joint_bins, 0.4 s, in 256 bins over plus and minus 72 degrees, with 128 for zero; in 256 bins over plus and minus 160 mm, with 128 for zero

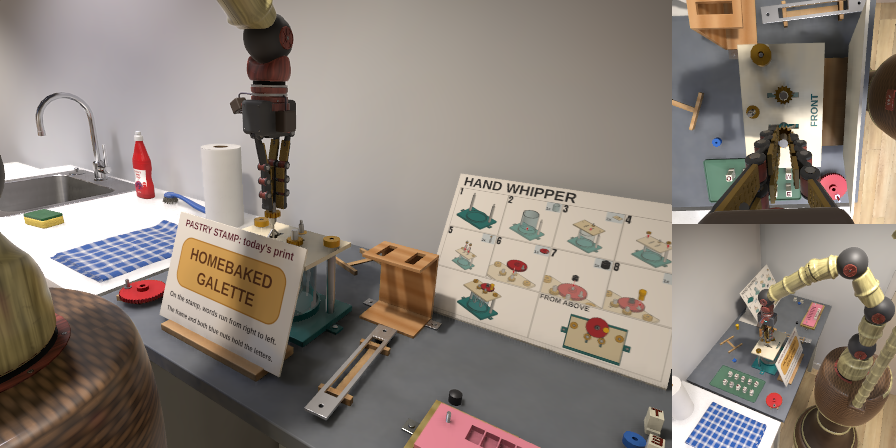R joints -2 -1 32 101 0 48 92, 514 21 226, -1 0 -100, -100 -1 1, 11. Torso joints 339. Base. Camera -62 -515 448, 78 53 -33, 57 -82 3

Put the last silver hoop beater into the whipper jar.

128 132 130 129 128 120 128 14 130 128 128 128
